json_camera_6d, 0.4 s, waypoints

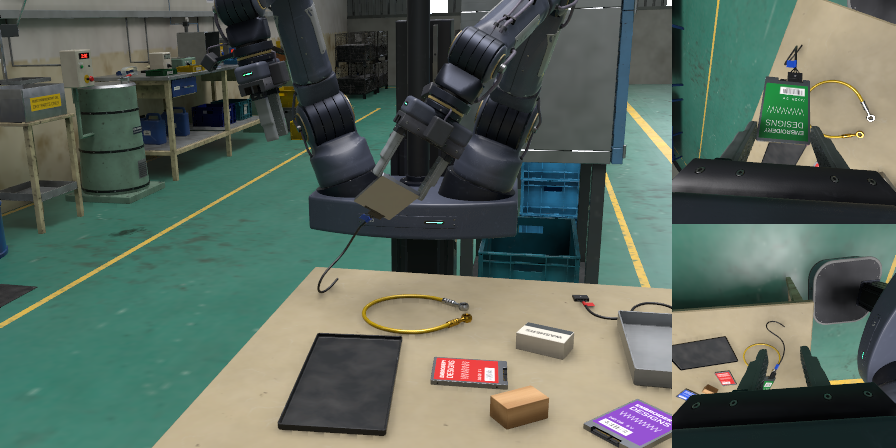R -105 -162 1284, 25 94 22, 24 -28 93, 42. L 102 -68 1157, -50 85 17, 86 46 24, 69. Base. Camera 1249, -3 -96 -27
{"right": {"position": [-0.105, -0.162, 1.284], "rotation": [-0.937, 0.184, 0.298, 0.240, -0.281, 0.929], "gripper": 0.042}, "left": {"position": [0.102, -0.068, 1.157], "rotation": [-0.123, -0.270, 0.955, 0.856, 0.458, 0.240], "gripper": 0.069}, "base": [0.000, 0.000, 0.000]}

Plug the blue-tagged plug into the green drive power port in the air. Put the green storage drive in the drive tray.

{"right": {"position": [-0.105, -0.162, 1.283], "rotation": [-0.937, 0.183, 0.298, 0.240, -0.281, 0.929], "gripper": 0.042}, "left": {"position": [0.091, -0.056, 1.131], "rotation": [0.226, 0.002, 0.974, 0.864, 0.461, -0.201], "gripper": 0.059}, "base": [0.000, 0.000, 0.000]}
